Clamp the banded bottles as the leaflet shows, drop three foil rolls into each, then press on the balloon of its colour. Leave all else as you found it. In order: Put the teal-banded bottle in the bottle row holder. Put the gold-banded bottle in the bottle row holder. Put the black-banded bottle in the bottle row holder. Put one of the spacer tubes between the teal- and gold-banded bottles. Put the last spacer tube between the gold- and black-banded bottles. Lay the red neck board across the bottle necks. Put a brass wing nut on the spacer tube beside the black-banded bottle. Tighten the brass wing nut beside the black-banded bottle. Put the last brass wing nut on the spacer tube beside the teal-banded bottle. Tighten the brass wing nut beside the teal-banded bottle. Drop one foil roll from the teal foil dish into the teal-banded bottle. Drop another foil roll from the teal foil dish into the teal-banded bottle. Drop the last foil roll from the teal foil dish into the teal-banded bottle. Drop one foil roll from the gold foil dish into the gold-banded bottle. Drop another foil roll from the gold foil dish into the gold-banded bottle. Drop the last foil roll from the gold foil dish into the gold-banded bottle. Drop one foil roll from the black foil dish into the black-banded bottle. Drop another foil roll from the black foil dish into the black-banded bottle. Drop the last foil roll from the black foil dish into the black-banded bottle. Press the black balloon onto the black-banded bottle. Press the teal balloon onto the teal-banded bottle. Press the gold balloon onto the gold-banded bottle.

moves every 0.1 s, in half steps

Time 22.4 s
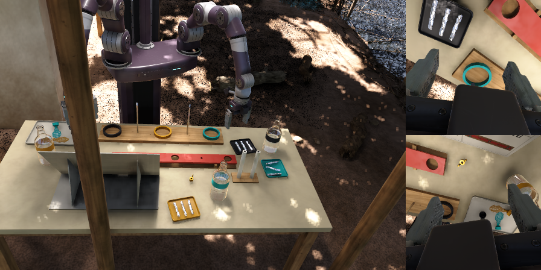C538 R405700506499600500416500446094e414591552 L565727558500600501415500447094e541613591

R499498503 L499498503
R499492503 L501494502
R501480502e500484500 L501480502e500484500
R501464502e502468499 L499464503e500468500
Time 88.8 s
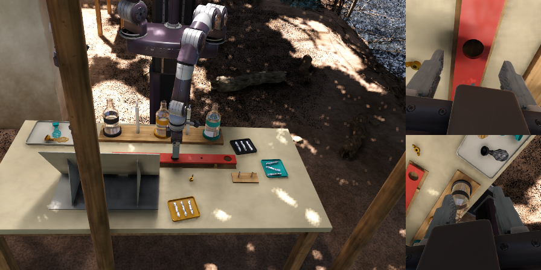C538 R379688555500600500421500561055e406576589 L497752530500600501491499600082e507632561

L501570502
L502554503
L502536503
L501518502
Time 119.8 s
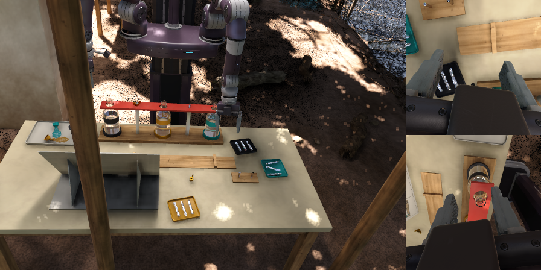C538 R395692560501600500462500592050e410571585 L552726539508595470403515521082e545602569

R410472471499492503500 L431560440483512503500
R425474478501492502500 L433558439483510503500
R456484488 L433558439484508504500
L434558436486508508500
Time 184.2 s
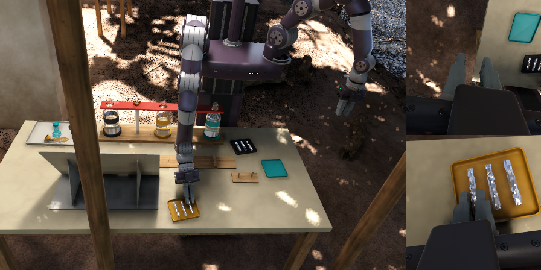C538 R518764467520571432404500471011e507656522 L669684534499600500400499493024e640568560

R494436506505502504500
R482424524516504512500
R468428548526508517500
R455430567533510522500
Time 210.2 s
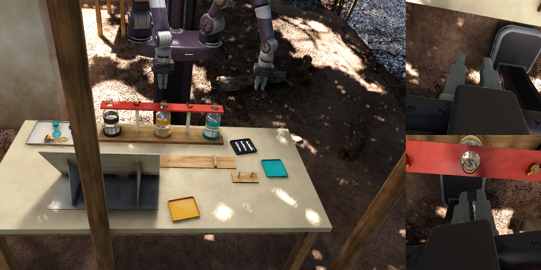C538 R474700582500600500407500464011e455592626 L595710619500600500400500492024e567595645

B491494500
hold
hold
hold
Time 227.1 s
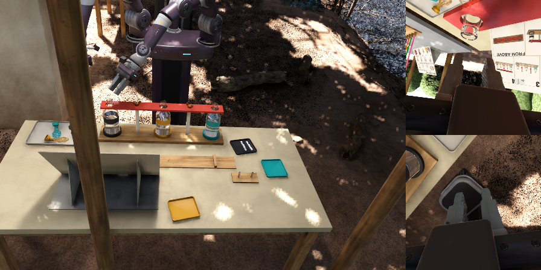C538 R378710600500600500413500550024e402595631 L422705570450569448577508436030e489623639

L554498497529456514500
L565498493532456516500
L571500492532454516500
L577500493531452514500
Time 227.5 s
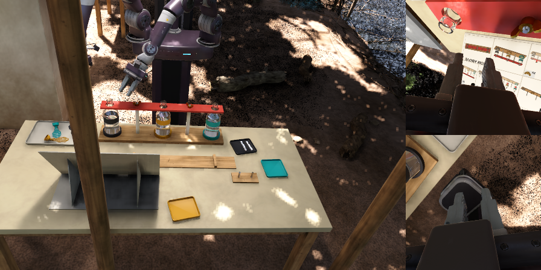C538 R378710600500600500413500550024e402595631 L435705568458576450590529469030e492615638

L581502493530450515500
L584504494527448515500
L586504493527448515500
L588504493527448515500
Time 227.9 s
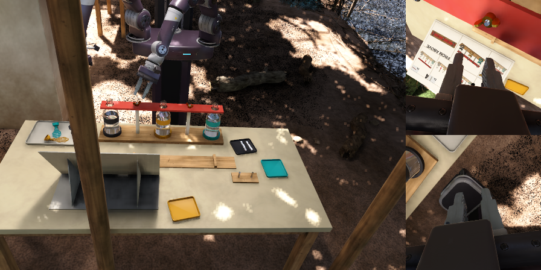C538 R378710600500600500413500550024e402595631 L453706566468581452590542511030e496608634

L590508492524446514500
L591508490521446513500
L592506491521446513500
L595508492520446514500
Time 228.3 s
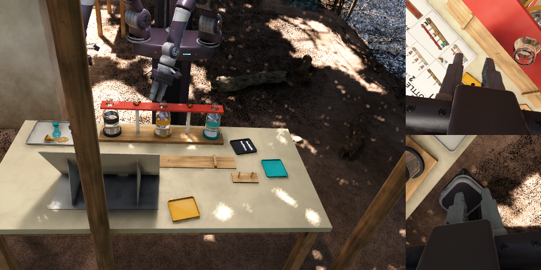C538 R378710600500600500413500550024e402595631 L471708564478586454573546551030e502603629

Re500500500 L594510490520446514500e528484468
L594510490519444512500
L592510491517444513500
L592512491517444513500
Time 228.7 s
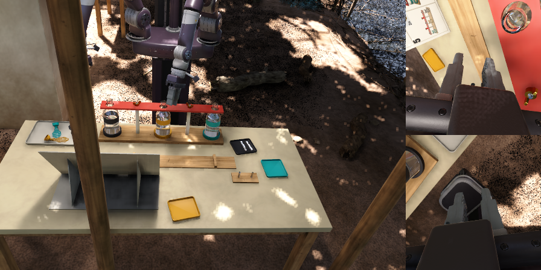C538 R378710600500600500413500550024e402595631 L490711562487590458541543580030e508600623

L592512491517444513500e540504482
L592512491515444514500e542510485
L593512493512444514500e544512484
L595516497513442511500e543512482
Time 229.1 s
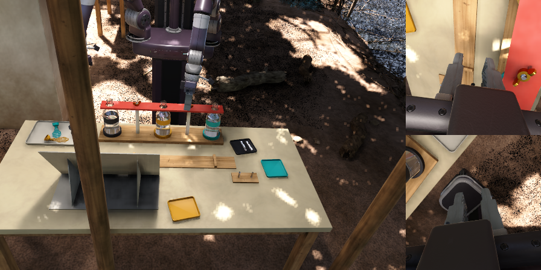C538 R378710600500600500413500550024e402595631 L509713560494593464500536593030e517601620

L592520496513442511500e542516481
L590522497511442512500e543520482
Re499502498 L590522497511442512500e547524485
L588524501510444510500
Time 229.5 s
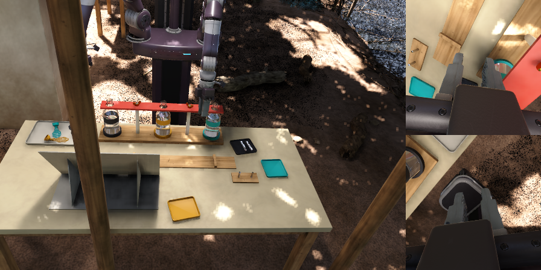C538 R378710600500600500413500550024e402595631 L527718559499596472458525587030e526605616

L586526502510444510500
L584530502510442510500
L584534502509442508500
L584536505509442508500
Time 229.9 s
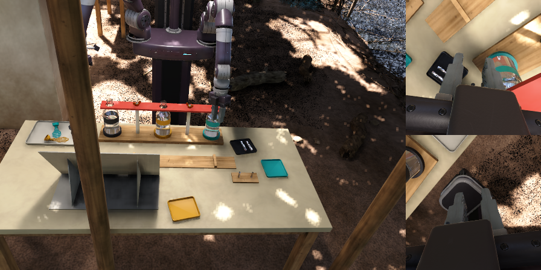C538 R378710600500600500413500550024e402595631 L545725559502598480424515563030e536612613

L581538509509442508500
L579542513511442507500
L575544515511444507500
L573546516508444507500
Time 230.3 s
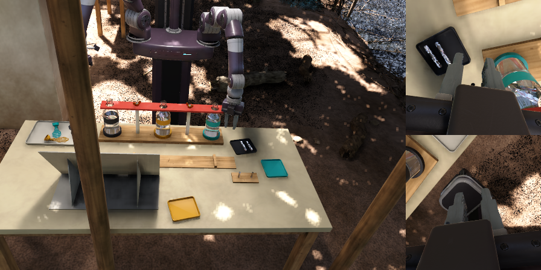C538 R378710600500600500413500550024e402595631 L561735561502599489404505527030e546621610

L572546517508442507500
L573546518510442506500
L573544518510444506500
L566538520509448504500
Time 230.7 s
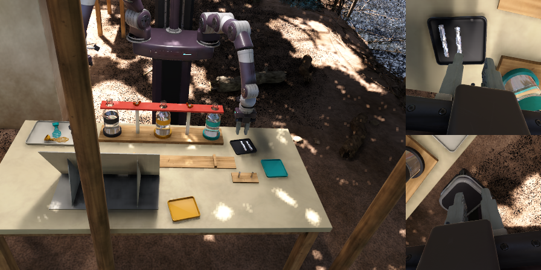C538 R378710600500600500413500550024e402595631 L576745565500600498401500485030e557633609

L557530518508456502500
L534516511504474500500
hold
hold
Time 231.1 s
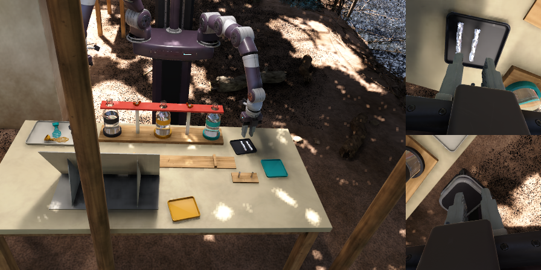C538 R378710600500600500413500550024e402595631 L582748566500600501405500469030e562640610

hold
hold
hold
L498500501
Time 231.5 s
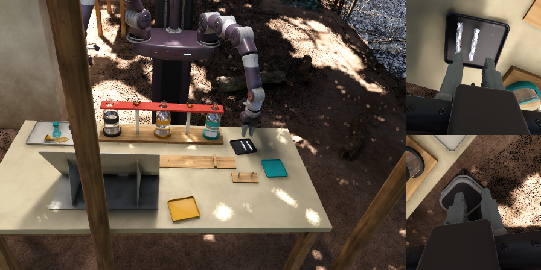C538 R378710600500600500413500550024e402595631 L582748566500600501405500469030e561640609

hold
hold
hold
L503528494499502503490
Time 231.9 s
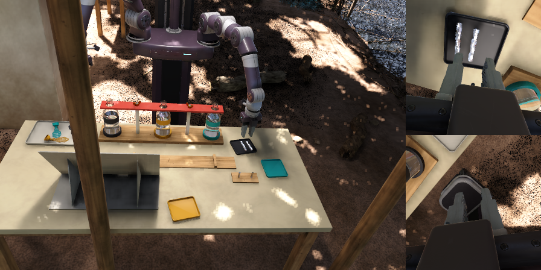C538 R378710600500600500413500550024e402595631 L582748566500600501405500469030e561640609

L505556485
L505572485
L503568489
L501556495
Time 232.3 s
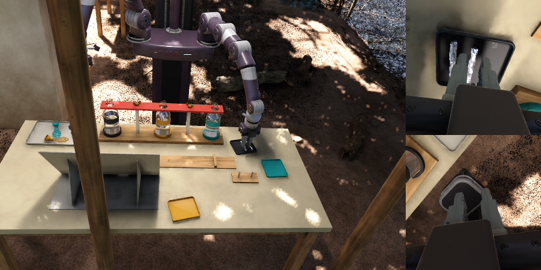C538 R378710600500600500413500550024e402595631 L583763563498600501405499470020e562656608

L502536499
L501518502
hold
hold
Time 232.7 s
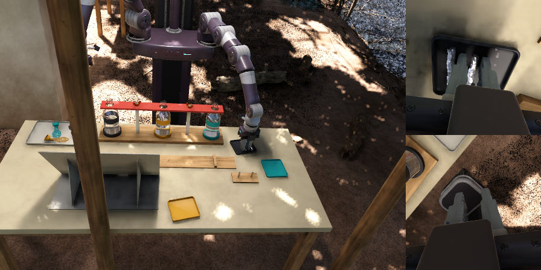C538 R378710600500600500413500550024e402595631 L583767563499600501405499470020e562662609

L500498500
hold
L499498503499500498489
L499498503
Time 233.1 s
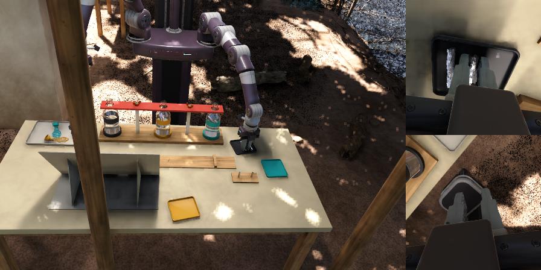C538 R378710600500600500413500550024e402595631 L583767563499600500405500470011e562662609

hold
hold
hold
hold
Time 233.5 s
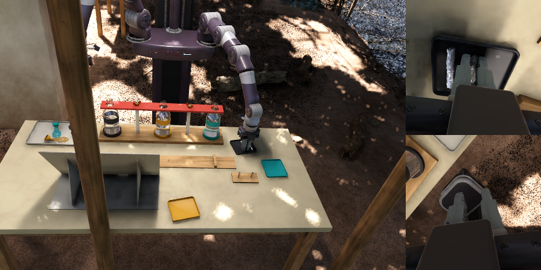C538 R378710600500600500413500550024e402595631 L583767563500600500405500470011e561662609

hold
Re500500500 Le499512505
hold
Re500500500 L501498502e495518512
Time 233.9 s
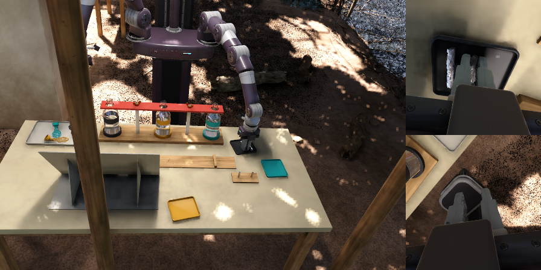C538 R378710600500600500413500550024e402595631 L583767563499600500405500470011e561662609

hold
L500492500
L498468501
L493438500497502499500
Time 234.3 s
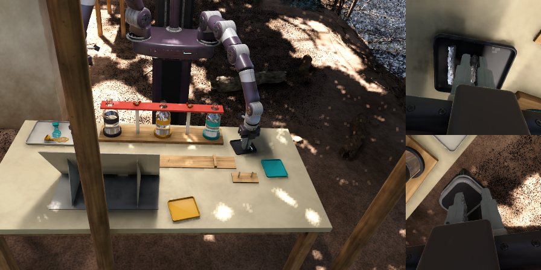C538 R378710600500600500413499550024e402595631 L583763563500600500405500470011e561661610

L475420496492504498500
L455414489488508495500e466420517
Re504504502 L438414485484510493500e450420522
L428418483480512493500
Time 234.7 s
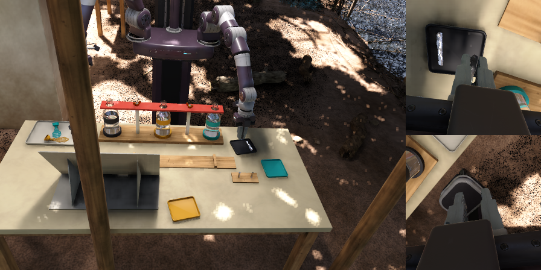C538 R378710600500600500413499550024e403596632 L573745560504599489403501476011e554642613

L421422483478512494500
L417426483476514495500
L413430485475514496500
L410434487473514497500
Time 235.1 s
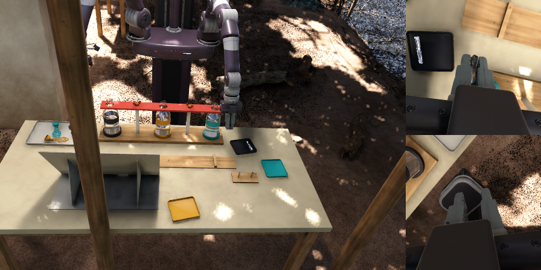C538 R378710600500600501413499550024e403596632 L555730556506595471401502485011e543625617

L405438487471514498500
L402440489469516499500
Re499500498 L398444491468516500500e448476550
L397448492467518503500
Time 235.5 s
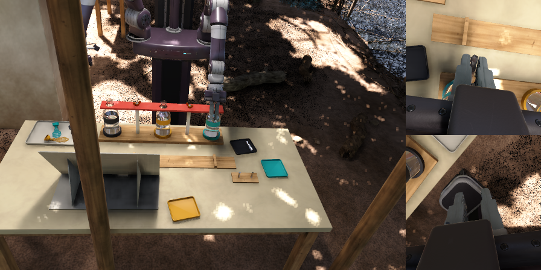C538 R378710600500600501413500550024e403596632 L535719553503586449400501496011e532615626

L392452493466518505500
L396456495468518504500
L423468498475514505500
L447480500484510504500
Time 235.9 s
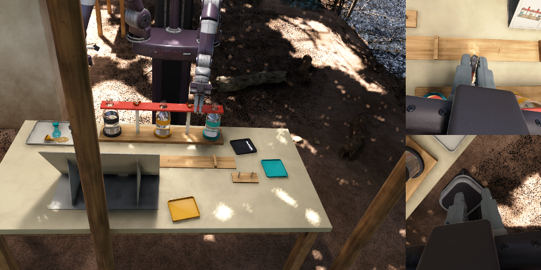C538 R378710600500600500413500550024e403596631 L517711552495574433400499506011e524616637

L459488500490508506500
L464488502491508505500
L470488503490506503500
L470488503489506501500
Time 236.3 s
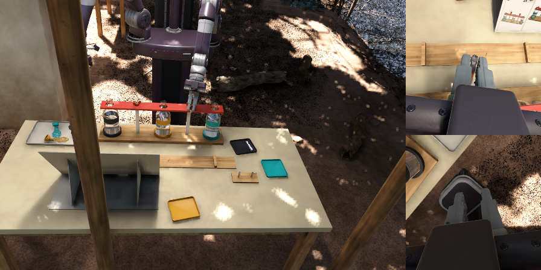C538 R378710600500600500413500550024e403596631 L510709552490569429401497511011e522616639

L468486504489506501500
Re499500498 L443480505484512504500e486514524
L411474505474516508500e475512517
Re498496497 L394470508467520507500e462504499
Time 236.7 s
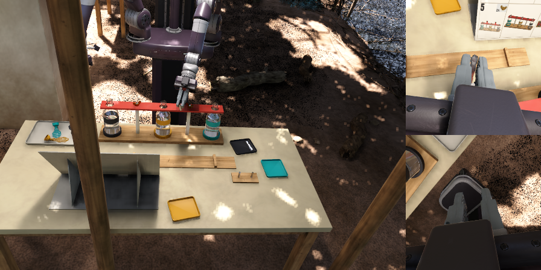C538 R378710600500600500413500550024e402595631 L495704553481558421402496520011e518617642

L389470511467520507500e458506494
L388478513468520509500e456518495
L387476516468520509500e453522495
L389478520470518508500
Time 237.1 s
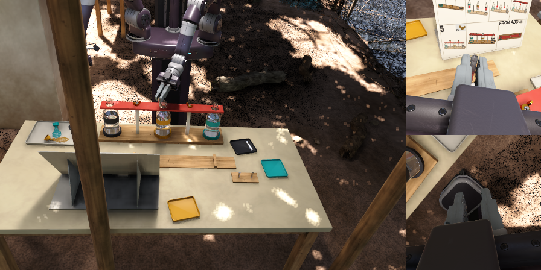C538 R378710600500600500413500550024e402595631 L471699555468538413406498534011e509620641

L390482521471518510500
L390486521474518510500
L389490524474516510500
L389492527476514511500
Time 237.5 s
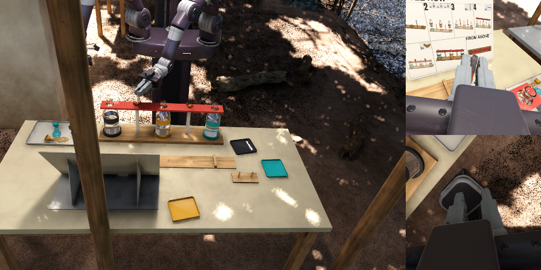C538 R378710600500600500413500550024e402595631 L447697560456518412411499545011e498628641

L391496530478514510500
L393500531480516509500
L394502533483516510500
L405504531488514507500
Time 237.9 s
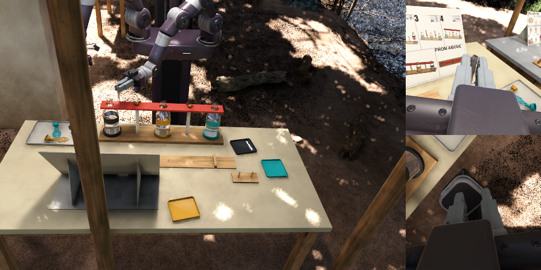C538 R378710600500600500413500550024e402595631 L424698566446503416416500554011e487638642

L422506529491510505500
L454504520495508503500
L483502510
hold
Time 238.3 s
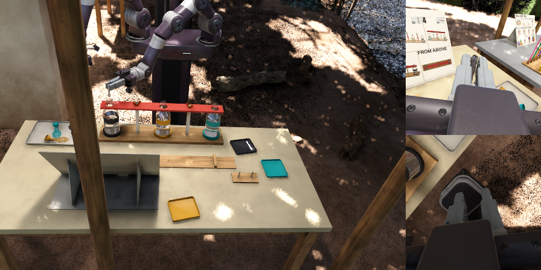C538 R378710600500600500413500550024e402595631 L416698569443500418418500557011e482644643

hold
hold
hold
L501518502
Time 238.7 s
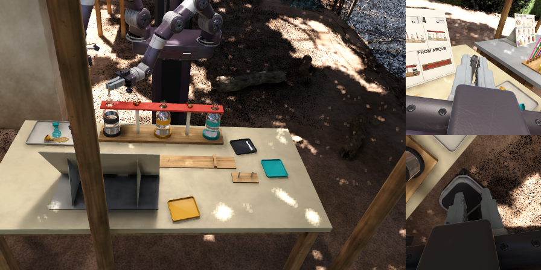C538 R378710600500600500413500550024e402595631 L416699569443500418418500557011e482644643

L501538502502500499500
L501544502
L501538502
L502522503
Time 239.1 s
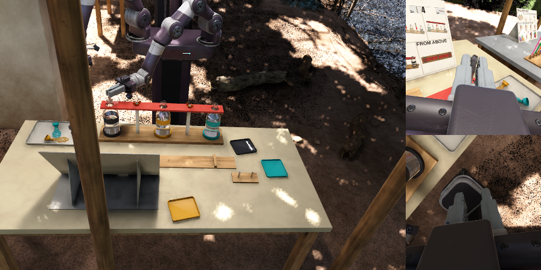C538 R378710600500600500413500550024e402595631 L415708568443501418418500557011e480651642

L504506502
hold
hold
hold
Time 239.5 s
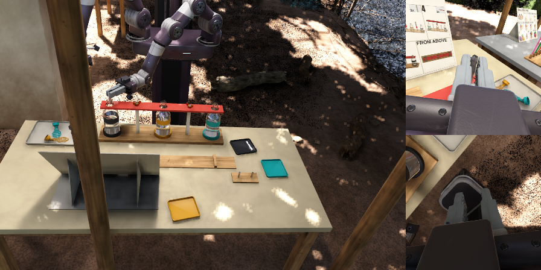C538 R378710600500600500413500550024e402595631 L416708568443501418418500557011e480652642

hold
hold
hold
hold
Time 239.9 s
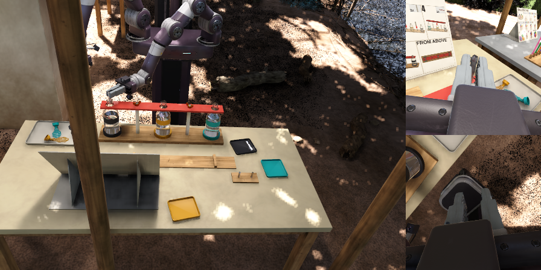C538 R378710600500600500413500550024e402595631 L416708568443501418418500557011e480651642

L502496503500498500513
hold
hold
hold
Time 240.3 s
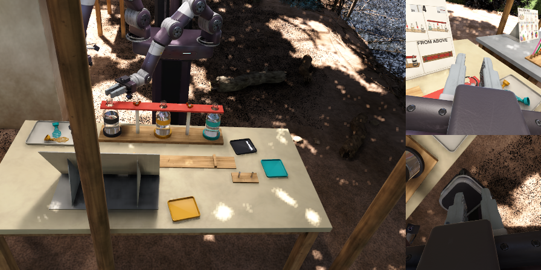C538 R378710600500600500413500550024e402595631 L416708569443501418418500557024e480651642

hold
hold
L517482502500500500506
L537470504501500497500
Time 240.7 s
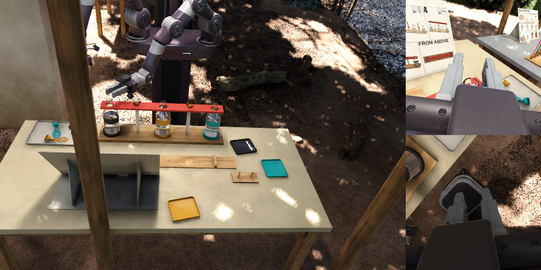C538 R378710600500600500413500550024e402595631 L418706569443501418418500557030e481650642

L566472506502496496500
L591482506505492493500
L608488503507490492500
L613490504507490492500
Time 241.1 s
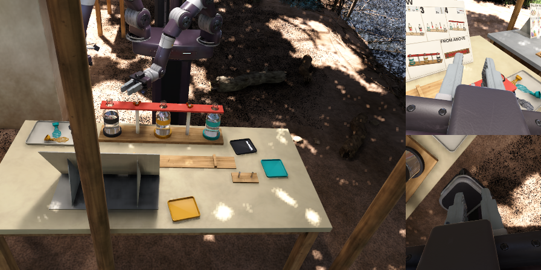C538 R378710600500600500413500550024e402595631 L437703570448508415415502553030e489639643

Re501500502 L615494503507488492500e544452496
Re502502503 L618494504508486491500e540448489
L616494505508486491500
L616494505508484491500
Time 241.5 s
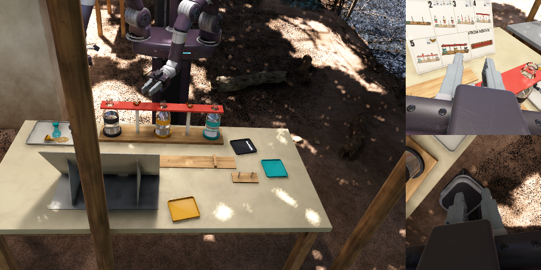C538 R378710600500600500413500550024e403595631 L461702570456517412411506545030e499628642

L618496504509482492500
L619496506511480491500
L619496506512478493500
L617498507512478493500
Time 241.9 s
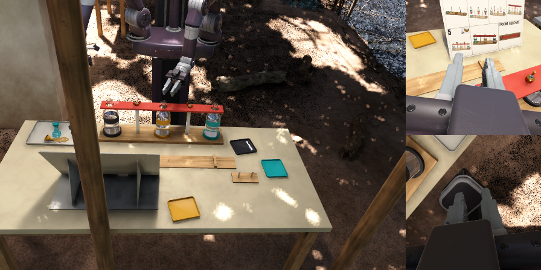C538 R378710600500600500413500550024e402596631 L485701571470527409406507533030e510620643

L620498508511476496500
L621498507513476495500
L620500508513474495500
L621502509514474497500
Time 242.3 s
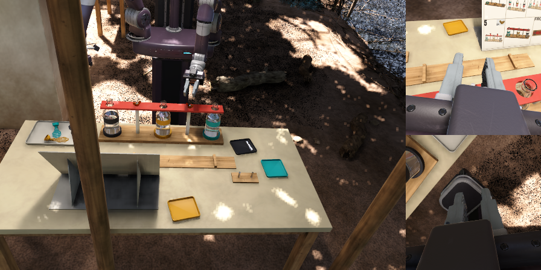C538 R378710600500600500413500550024e402596631 L510701573486537408402508518030e520614644

L622504511513472499500
L622506511513472499500
L621510509515470498500
L620516512516470500500
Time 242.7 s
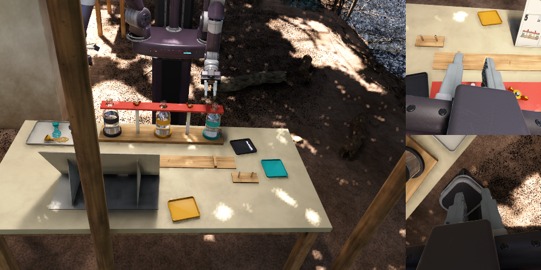C538 R378710600500600500413500550024e402596631 L535703574504546411400508500030e530610645

Re501500502 L618524513515472503500e547496485
L614532513514474504500
L609546514514474504500
L601560516514476504500
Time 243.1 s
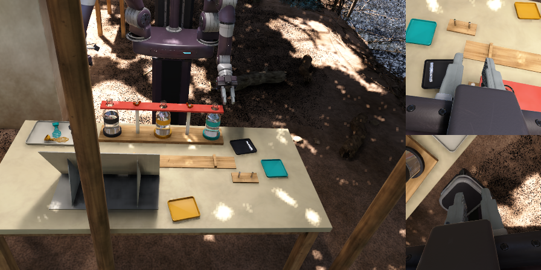C538 R378710600500600500413500550024e403596631 L558712577517555418402506483030e540612642

L590572516514480504500
L580580514513484506500
L570588513513486506500
L564592514513488506500
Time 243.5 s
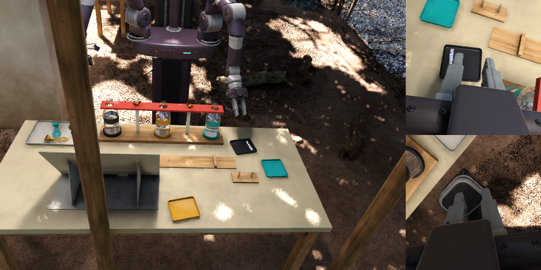C538 R378710600500600500413500550024e403596631 L574730579523563426404503473030e551623636

L556596514511490507500
L551598512511490507500
L541594511511494507500
L527580510508496507500
